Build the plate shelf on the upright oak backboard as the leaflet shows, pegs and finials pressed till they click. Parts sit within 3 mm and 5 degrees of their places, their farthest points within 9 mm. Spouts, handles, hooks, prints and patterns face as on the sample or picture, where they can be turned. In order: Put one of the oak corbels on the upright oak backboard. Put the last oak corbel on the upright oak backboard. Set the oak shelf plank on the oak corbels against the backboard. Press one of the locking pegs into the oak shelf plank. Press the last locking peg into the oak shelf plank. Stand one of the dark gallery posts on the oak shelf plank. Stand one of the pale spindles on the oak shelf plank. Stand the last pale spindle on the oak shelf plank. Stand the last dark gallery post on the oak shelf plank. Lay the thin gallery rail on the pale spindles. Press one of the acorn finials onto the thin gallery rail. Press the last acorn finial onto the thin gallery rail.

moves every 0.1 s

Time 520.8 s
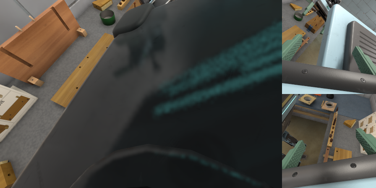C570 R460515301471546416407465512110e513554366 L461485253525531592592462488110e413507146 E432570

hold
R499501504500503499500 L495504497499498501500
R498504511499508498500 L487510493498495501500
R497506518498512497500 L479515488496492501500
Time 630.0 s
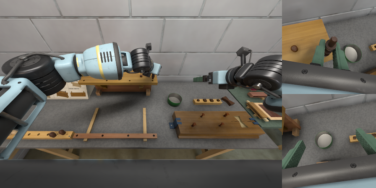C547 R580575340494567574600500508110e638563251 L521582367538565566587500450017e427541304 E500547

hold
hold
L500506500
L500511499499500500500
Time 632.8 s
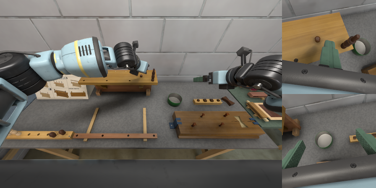C547 R580575340494567574600500508110e638563251 L504582368534571562588500452000e415539302 E500547

L491525536498500501500e510513503
L497526526e511515503
L500517513
hold
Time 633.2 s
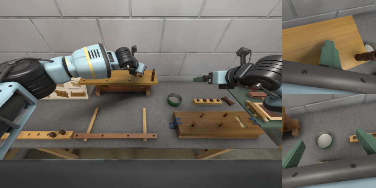C547 R580575340494567574600500508110e638563251 L502591377534572560587499452000e418544303 E500547

L500500500
hold
L500502500
L501509500499499501500
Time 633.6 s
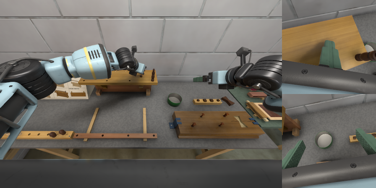C547 R580575340494567574600500508110e638563251 L502591377534572561588500452000e418545303 E500547

L501517500
L501521501498500502500
L500524501496500502500
L500526501
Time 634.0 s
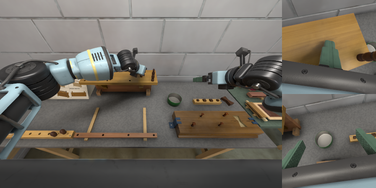C547 R580576341494567574600500508110e638564253 L503593379533573560588500452000e420546305 E500547

hold
hold
hold
L500512500498500501500
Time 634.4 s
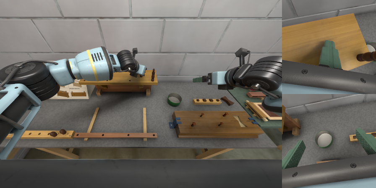C547 R580576341494567574600500508110e638564252 L503593379533572561588500452000e420547305 E500547

L499497499499500500500
L497482495500500500500
L492468489500500500535e488479496
L479472482500499500500
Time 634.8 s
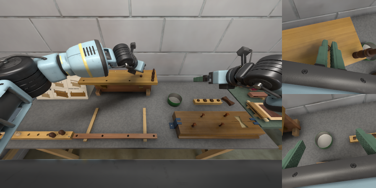C547 R580575340494567574600500508110e638563251 L500584374533572561588500452015e416542302 E500547

L466490479499498500500
L457503479499497501500
L452506479499497501500
L450509477498497500500e456501477
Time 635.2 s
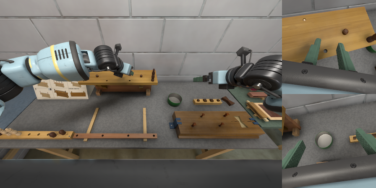C547 R580575340494567574600500508110e638563251 L484584366530572562590500456035e399541296 E500547

L450509476498497500500e457501474
L451509477499497501500e459503471
L451510477499497501500e461504468
L451510477498497500500e462504465
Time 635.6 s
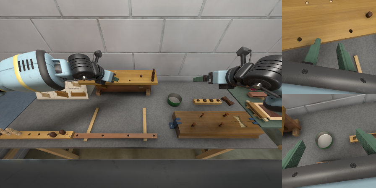C547 R580575340494567574600500508110e638563251 L460588356527574562592500460035e381542284 E500547

L451510477498497500500e464505463
L451509477499497501500e467505461
L450508477499496501500e470504458
L451508477498497500500e473504456
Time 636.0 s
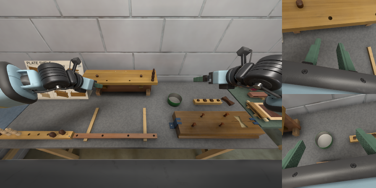C547 R580575340494567574600500508110e638563251 L439591346523575562594500465035e366544267 E500547

L451509477498497500500e476504454
L451510477499497501500
L451508477499497501500
L451509477498497500500
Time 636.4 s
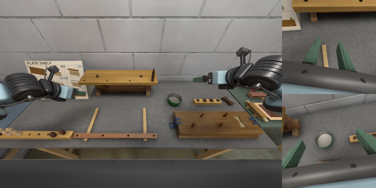C547 R580576340494567574600500508110e638563251 L417595336520576562595500469035e357546246 E500547

L451508478499496500500
L451508477499496501500
L451509476499497501500
L450508477499497500500
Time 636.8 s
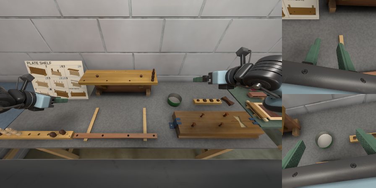C547 R580576340494567574600500508110e638563251 L396598326517577562597500474035e353547226 E500547

L451508477499497500500e500505459
L451508477500497500500
L451508477501497500500
L451508477501496500500
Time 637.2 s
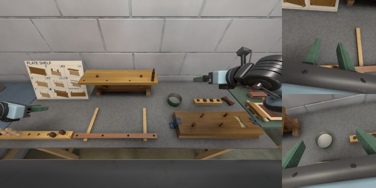C547 R580575340494567574600500508110e638563251 L375601316514577563598500479035e354548208 E500547

L450508477502496500500
L451508478503497500500e507504473
L451507478505497500500e508508475
L451506478506497499500e508509478
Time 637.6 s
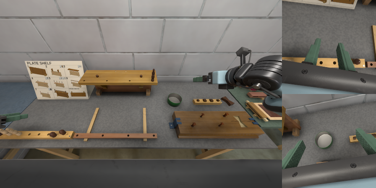C547 R580576340494567574600500508110e638563251 L354605307511573568599500484035e357550196 E500547

L451508478506497499500e508512481
L452506479506497499500e508516483
L453509479506497499500e507519488
L460515482505497500500e505519494
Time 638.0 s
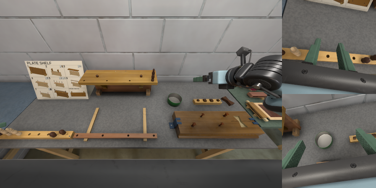C547 R580575340494567574600500508110e638563251 L333608299509566574599500488035e360556189 E500547

L469524486504498500500
L483530493
L494531498
L500520500
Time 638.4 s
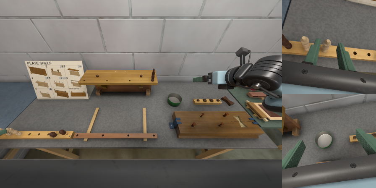C547 R580576340494567574600500508110e638563251 L327620296509564576599500489035e361564190 E500547

hold
hold
L500500500
L500502501
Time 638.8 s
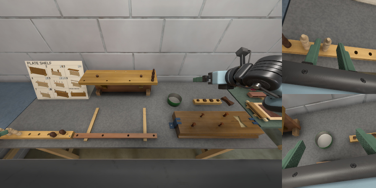C547 R580576341494567574600500508110e638563251 L327621296508564576599500489035e361564191 E500547

L500510505
L499517509
L499520511
L500519511500499501500
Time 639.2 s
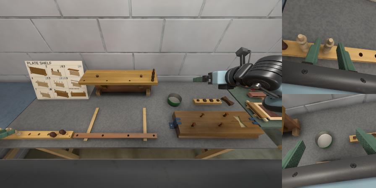C547 R580576340494567574600500508110e638563251 L327628299508564576599500489035e360566195 E500547

L500514508
L501508506500500500500
L501504502
hold
